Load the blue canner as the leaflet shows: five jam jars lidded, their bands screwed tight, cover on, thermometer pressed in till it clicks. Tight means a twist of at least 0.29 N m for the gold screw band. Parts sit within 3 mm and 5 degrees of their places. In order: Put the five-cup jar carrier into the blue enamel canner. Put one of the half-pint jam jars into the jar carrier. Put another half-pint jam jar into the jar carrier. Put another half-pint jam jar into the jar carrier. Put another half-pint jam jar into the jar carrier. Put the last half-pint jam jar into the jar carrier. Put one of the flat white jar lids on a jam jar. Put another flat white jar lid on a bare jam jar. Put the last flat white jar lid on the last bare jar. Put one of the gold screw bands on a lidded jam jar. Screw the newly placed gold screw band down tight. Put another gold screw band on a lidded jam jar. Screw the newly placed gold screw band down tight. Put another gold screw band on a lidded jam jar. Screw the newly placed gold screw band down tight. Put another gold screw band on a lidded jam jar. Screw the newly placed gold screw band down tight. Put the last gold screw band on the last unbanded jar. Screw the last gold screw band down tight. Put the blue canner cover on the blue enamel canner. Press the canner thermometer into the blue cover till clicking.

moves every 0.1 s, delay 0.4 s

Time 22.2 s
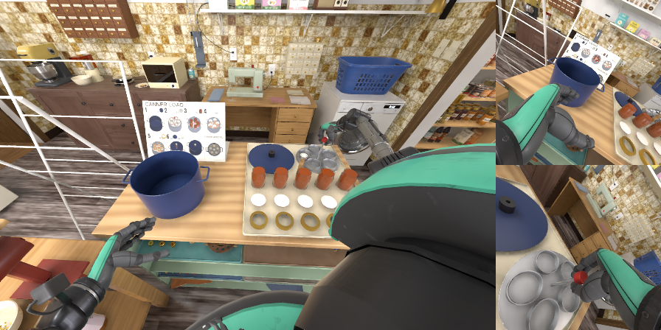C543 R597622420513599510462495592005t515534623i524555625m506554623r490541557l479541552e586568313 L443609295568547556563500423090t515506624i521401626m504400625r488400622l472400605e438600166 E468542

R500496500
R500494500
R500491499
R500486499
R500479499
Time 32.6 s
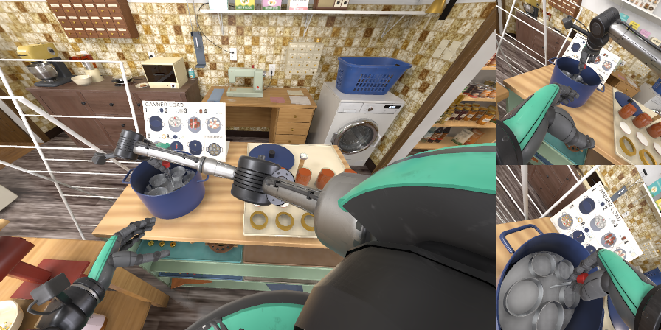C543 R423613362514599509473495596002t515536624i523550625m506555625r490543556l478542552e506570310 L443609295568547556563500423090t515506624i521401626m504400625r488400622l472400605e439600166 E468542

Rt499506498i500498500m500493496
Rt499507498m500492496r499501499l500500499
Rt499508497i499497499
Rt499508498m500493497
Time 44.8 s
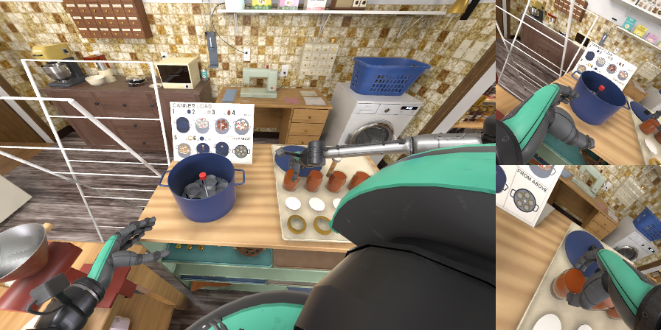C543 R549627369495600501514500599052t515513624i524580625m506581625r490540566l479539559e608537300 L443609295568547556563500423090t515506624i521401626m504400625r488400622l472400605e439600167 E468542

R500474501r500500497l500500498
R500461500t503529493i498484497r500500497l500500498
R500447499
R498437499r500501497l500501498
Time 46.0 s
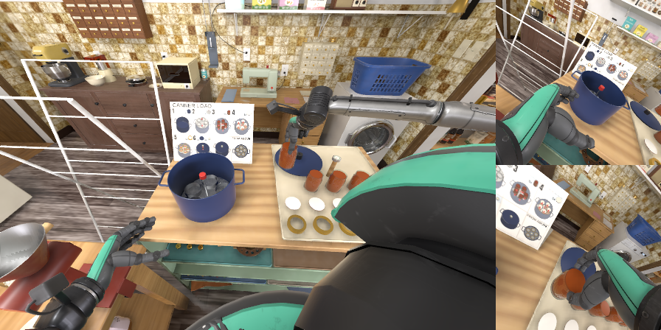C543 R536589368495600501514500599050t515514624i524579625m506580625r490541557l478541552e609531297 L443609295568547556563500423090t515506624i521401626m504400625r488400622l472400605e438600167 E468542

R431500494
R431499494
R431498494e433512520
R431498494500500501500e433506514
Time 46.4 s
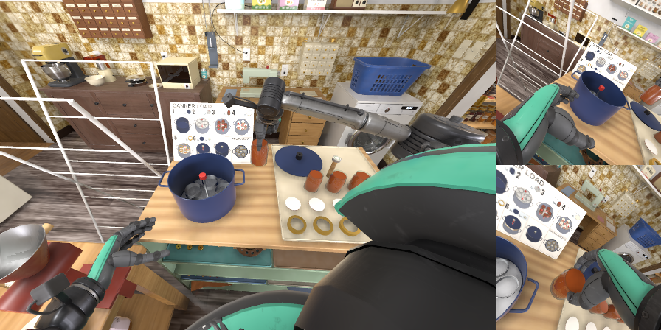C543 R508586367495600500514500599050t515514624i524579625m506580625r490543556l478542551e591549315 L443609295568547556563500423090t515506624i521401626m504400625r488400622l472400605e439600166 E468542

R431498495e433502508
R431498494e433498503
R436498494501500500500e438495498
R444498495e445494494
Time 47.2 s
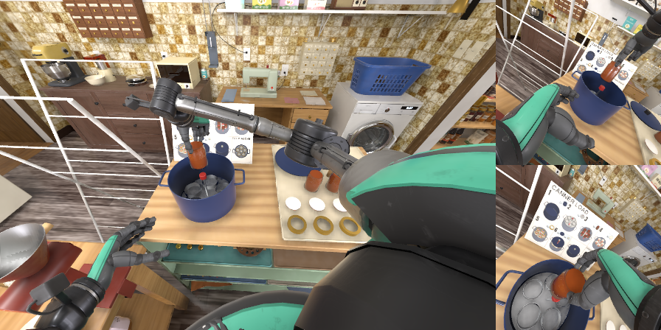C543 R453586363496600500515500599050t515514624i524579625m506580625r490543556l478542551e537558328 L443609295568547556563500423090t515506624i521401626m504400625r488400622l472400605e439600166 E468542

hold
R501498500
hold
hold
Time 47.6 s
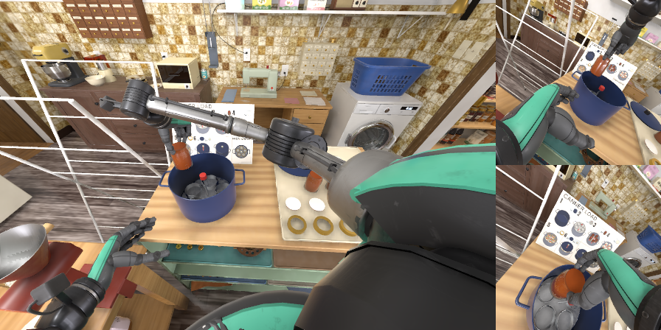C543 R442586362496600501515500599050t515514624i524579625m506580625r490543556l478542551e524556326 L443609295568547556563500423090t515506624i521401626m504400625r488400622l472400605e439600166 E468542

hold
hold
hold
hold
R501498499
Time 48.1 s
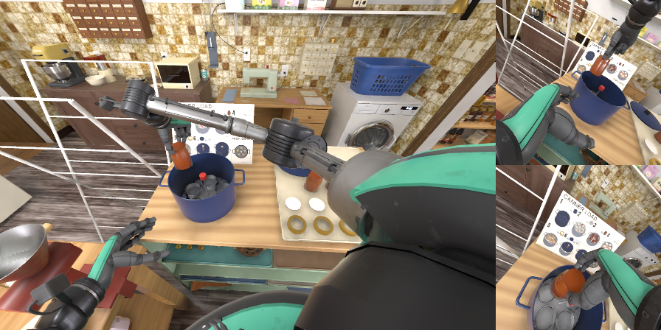C543 R442587362495600501515500599050t516514624i524579625m506580625r490543556l478542551e523556326 L443609295568547556563500423090t515506624i521401626m504400625r488400622l472400605e439600166 E468542

R501498499500501500500
Rt502530493
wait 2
R500507499
R500518499499500501500
R501533500
R501543500498499501500
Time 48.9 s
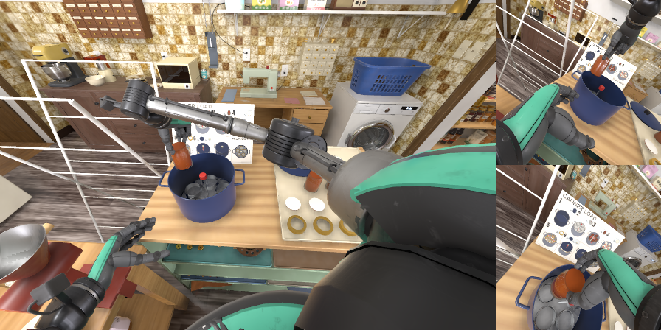C543 R442587362495600501515500599050t516514624i524579625m506580625r490543556l478542551e523556326 L443609295568547556563500423090t515506624i521401626m504400625r488400622l472400605e439600166 E468542

R501552500
R500553500499500501500e504519494
R500546499e503515494
R500535499e501512495
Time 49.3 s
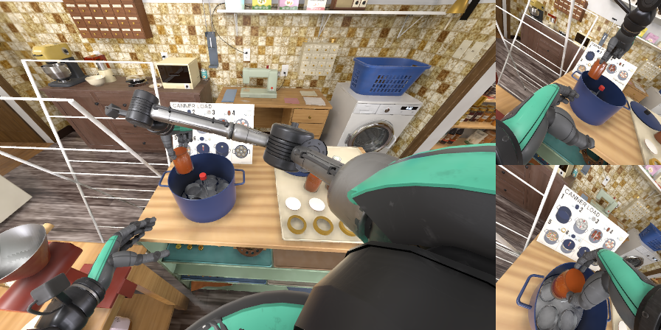C543 R442594362494600500515501599050t516514624i524579625m506580625r490543556l478542551e524560325 L443609295568547556563500423090t515506624i521401626m504400625r488400622l472400605e439600166 E468542

R500522499e500508496
R500516500
R500511500
R500511500
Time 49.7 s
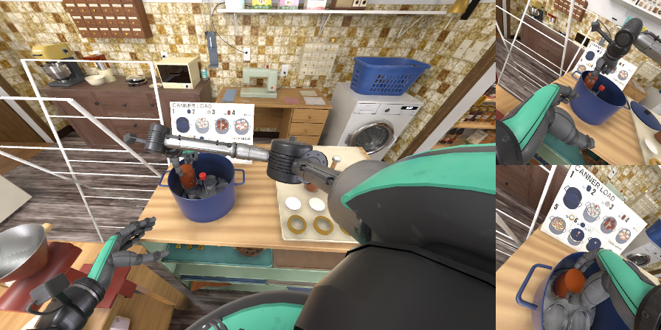C543 R442615362494600498515503599050t516514624i524579625m506580625r490543556l478542551e526567322 L443609295568547556563500423090t515506624i521401626m504400625r488400622l472400605e439600166 E468542

R501513499
R501516498t502529494
R500516498
hold
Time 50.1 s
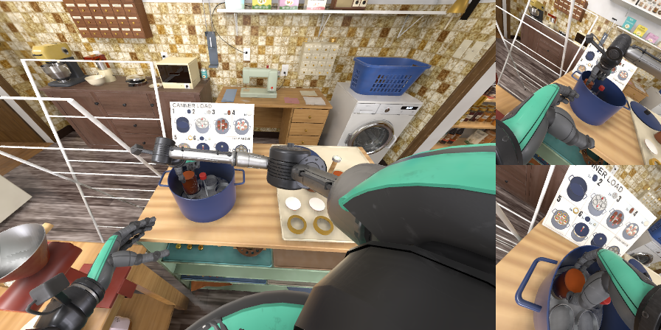C543 R442622362493600498515503599050t515514624i524579625m506580625r490543556l478542551e525570321 L443609295568547556563500423090t515506624i521401626m504400625r488400622l472400605e439600166 E468542

hold
hold
R500506495
R500500495
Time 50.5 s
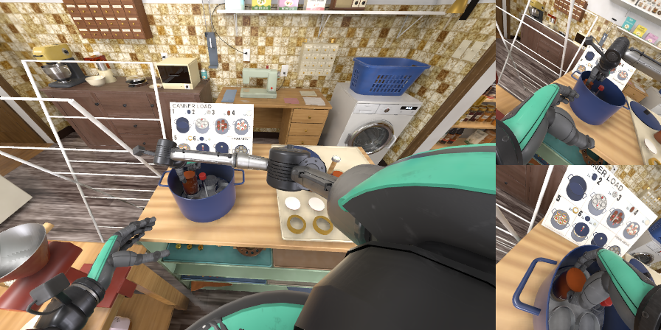C543 R441624363492600499515502599050t515516624i524581625m506581625r490543556l478542551e525571321 L443609295568547556563500423090t515506624i521401626m504400625r488400622l472400605e438600167 E468542

R500496496500500499500
R500492498501500498500
R500491499502500498500
R500491499502500498500t502530493i499484498
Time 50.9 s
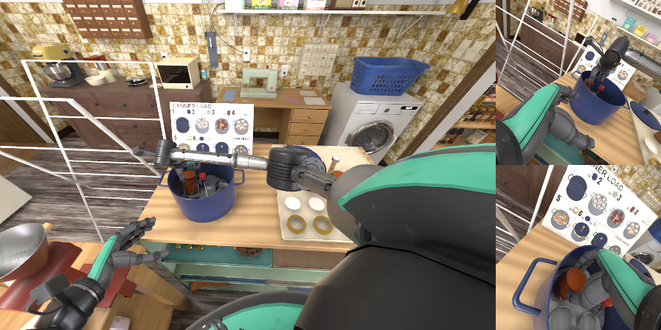C543 R441624363493600499515502599050t515516624i524581625m506581625r490543556l478542551e525571321 L443609295568547556563500423090t515506624i521401626m504400625r488400622l472400605e438600167 E468542

hold
hold
R501498501
hold
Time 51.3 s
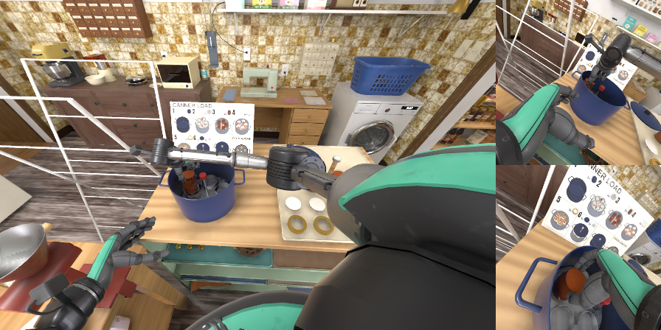C543 R442622362495600500515501599050t515514624i524579625m506580625r490543556l478542551e525570320 L443609295568547556563500423090t515506624i521401626m504400625r488400622l472400605e439600166 E468542

hold
hold
R500498499501500500500
R500498499502500500500
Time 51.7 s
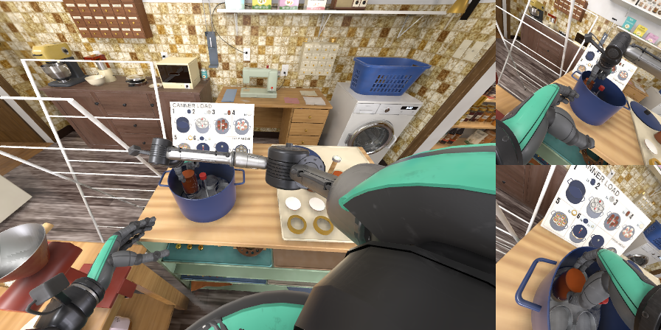C543 R442621362496600501515500599050t515514624i525579626m507580625r490543556l478542551e524570321 L443609295568547556563500423090t515506624i521401626m504400625r488400622l472400605e439600166 E468542

R499498499504500500500
R499499500505500499500t504530493m499486497
R499499499505500499500
R500499499
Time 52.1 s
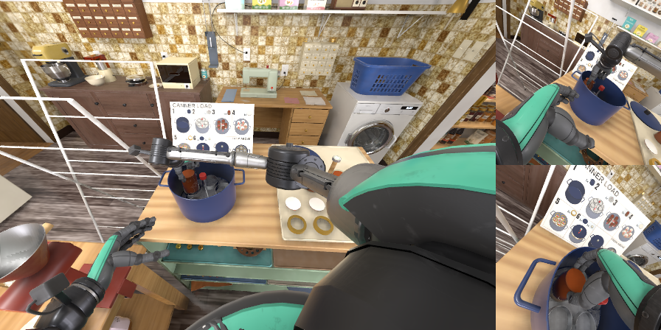C543 R442621362496600502515499599050t515514624i525579626m507580625r490543556l478542551e524570321 L443609295568547556563500423090t515506624i521401626m504400625r488400622l472400605e439600166 E468542

R500500499
R501502500
R501504500
R501505500
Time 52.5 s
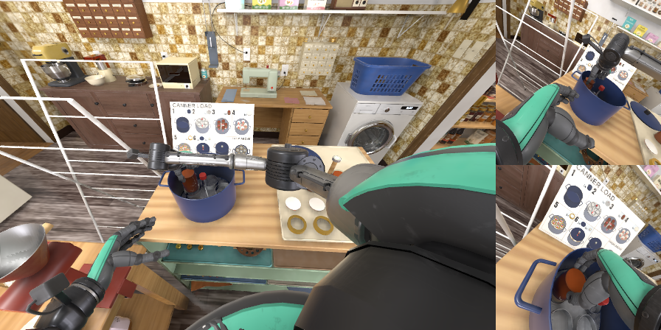C543 R442621362497600508515493599050t516514624i525579626m506580625r490543556l478542551e524570320 L443609295568547556563500423090t515506624i521401626m504400625r488400622l472400605e439600166 E468542

R500505500
R500504500
R500504499
R500504499
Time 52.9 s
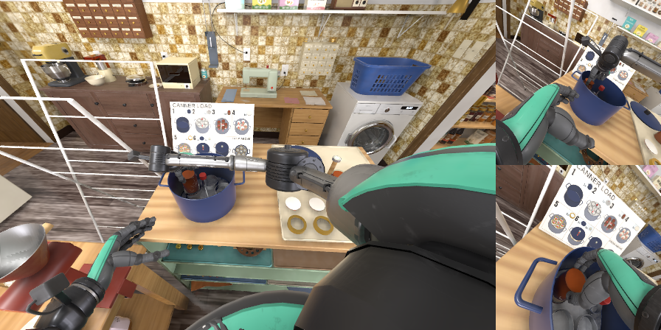C543 R442622362497600508515492599050t516514624i525579626m506580625r490543556l478542551e524571320 L443609295568547556563500423090t515506624i521401626m504400625r488400622l472400605e439600166 E468542

R500504499
R500504500
R500503500e500498501
hold
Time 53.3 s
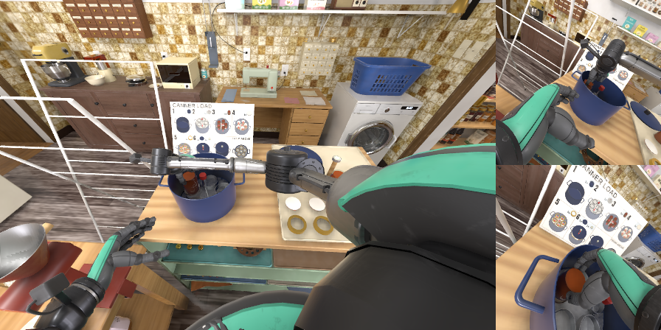C543 R442625362497600508515493599050t516514624i525579626m506580625r490543556l478542551e524572319 L443609295568547556563500423090t515506624i521401626m504400625r488400622l472400605e439600166 E468542

R500499500501500500500
hold
R500498499t501531493i497484498m500487497
R500499499t501523496i498488499m500490498
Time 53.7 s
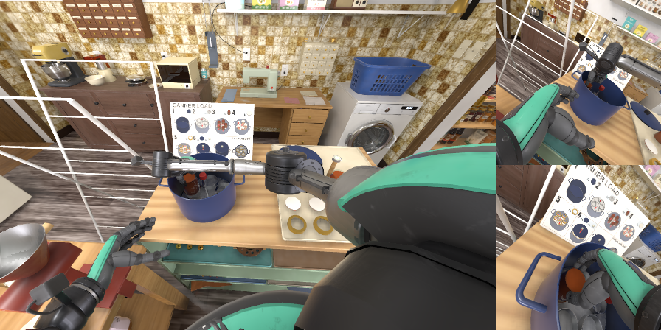C543 R442627362497600508515493599050t516514624i525579626m506580625r490543556l478542551e524572319 L443609295568547556563500423090t515506624i521401626m504400625r488400622l472400605e439600166 E468542

Rt500508499i500496499m500497499
R500498500t501500500i501500500m500501500
Rt501499500i501501500m500501500
Rt501499500i500502500m500502500
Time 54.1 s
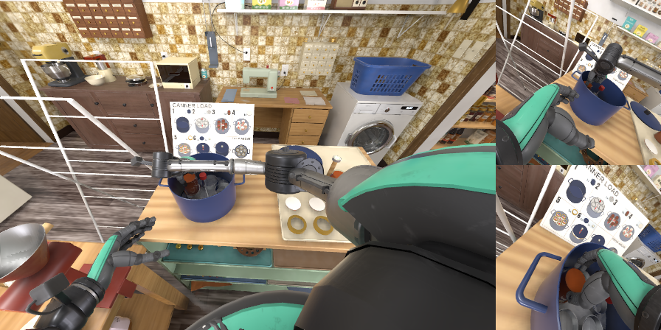C543 R442627362497600509515492598050t516514624i524579626m506580625r490543556l478542551e524572319 L443609295568547556563500423090t515506624i521401626m504400625r488400622l472400605e439600166 E468542

Rt500498500i500502500m500502500
Rt500494500i500506500m500506500r500499501l500499501
Rt499493500i499507500m500506500r500499502l500498504
Rt499495500i499504500m500504500r500498506l500499503
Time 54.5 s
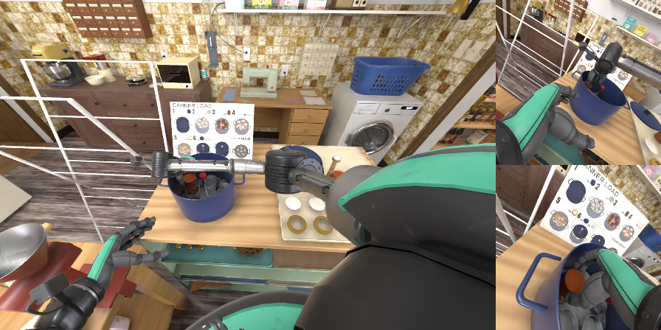C543 R441627362497600509515492598054t516512625i525581626m506582626r490543556l478542551e523572319 L443609295568547556563500423090t515506624i521401626m504400625r488400622l472400605e439600166 E468542

Rt499499500m500501500r500499504l501499505
R501498500r500497504l501499504
R501489499r500498503l501499504
R500478499r500499503
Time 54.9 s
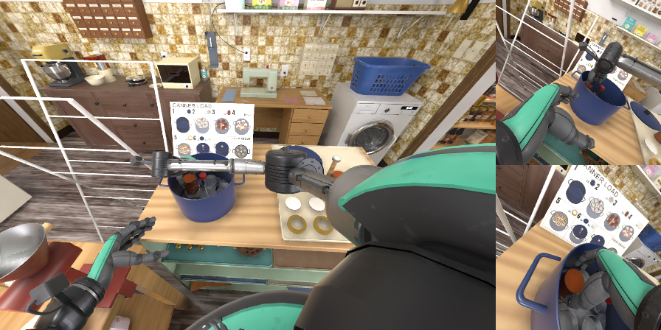C543 R442627362497600509515492598066t516506625i525587626m506588626r490542558l478540553e523572319 L443609295568547556563500423090t515506624i521401626m504400625r488400622l472400605e439600167 E468542

R501463500l500500502
R505452500
R522451501499500500500r500501501e522484514
R541460502t500497500i500503500m500503500r500501501e540486516
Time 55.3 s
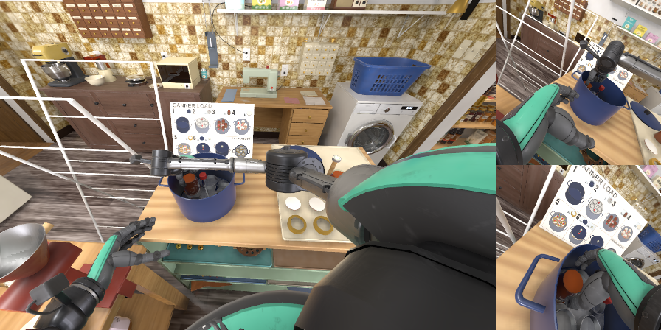C543 R442624362497600509515492599067t515506625i524588626m506588626r490539563l479539558e524571320 L443609295568547556563500423090t515506624i521401626m504400625r488400622l472400605e439600166 E468542

R559476504498500499500r500501501
R568492504498500498500r500500501
R572501504498500498500
R571502504498500498500e568493496
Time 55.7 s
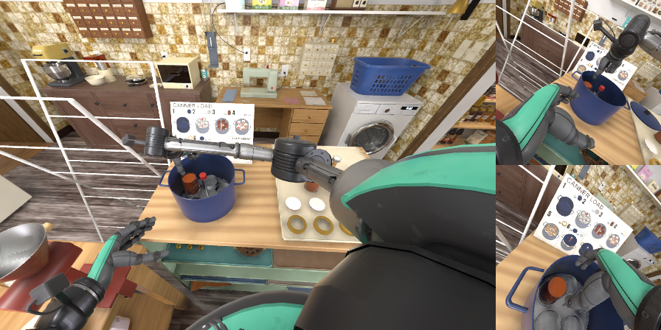C543 R447606363497600509515492599067t515506625i524588626m506588626r490540565l479539560e528566324 L443609295568547556563500423090t515506624i521401626m504400625r488400622l472400605e439600167 E468542

R570501503498500498500e568487491
R570501503498500498500e567483485
R571502503e565479479
R571501504498500499500
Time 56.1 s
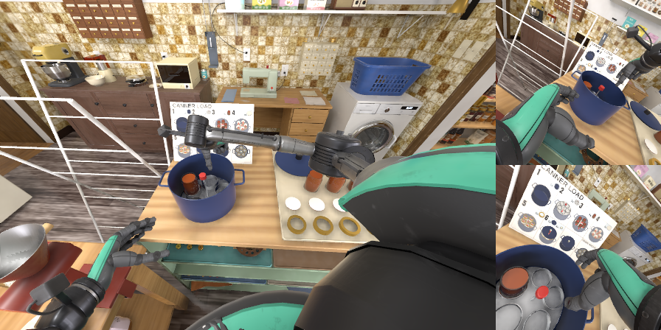C543 R470602364498600507515493599072t515503625i524590626m506591626r490540566l479539560e552565326 L443609295568547556563500423090t515506624i521401626m504400625r488400622l472400605e438600166 E468542

R571501504498500498500
R571500504498500498500
R570501503498500498500
R570501503498500499500
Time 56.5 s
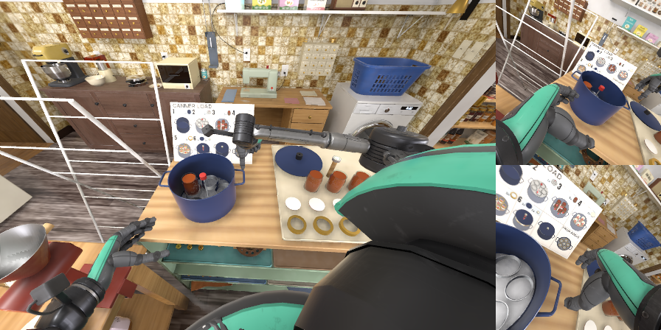C543 R502603365500600505515495599072t515503625i524590626m506591626r490540566l479539560e580558321 L443609295568547556563500423090t515506624i521401626m504400625r488400622l472400605e439600166 E468542

R570501503498500499500
R570501504498500499500
R569506504498500498500e516466463
R566513503e511474468
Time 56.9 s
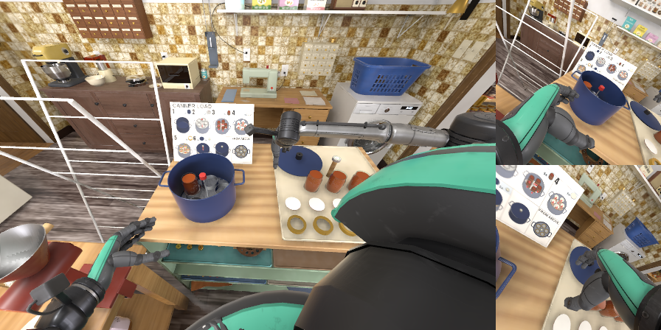C543 R531603366502600503514497599072t515503625i524590626m506591626r490540566l479539560e602543307 L443609295568547556563500423090t515506624i521401626m504400625r488400622l472400605e438600166 E468542

R553524503499500499500
R538531502
R520530502
R508523501
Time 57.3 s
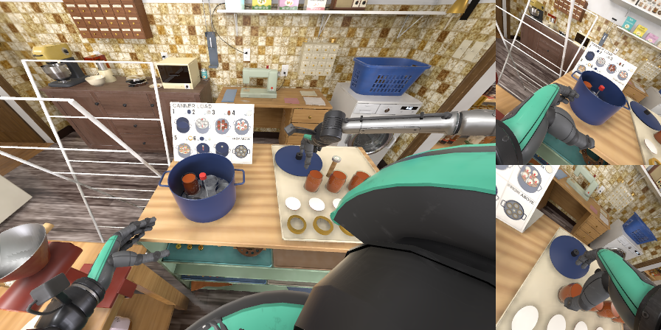C543 R559605368503600500514499599072t515503625i524590626m506591626r490540566l479539560e612526291 L443609295568547556563500423090t515506624i521401626m504400625r488400622l472400605e438600167 E468542

R501513500
hold
hold
hold
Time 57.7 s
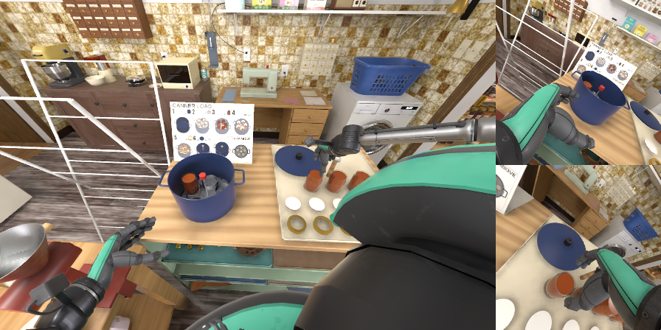C543 R573616368503600499514500599072t515503625i524590626m506591626r490540566l479539560e613523286 L443609295568547556563500423090t515506624i521401626m504400625r488400622l472400605e438600166 E468542

hold
hold
hold
hold
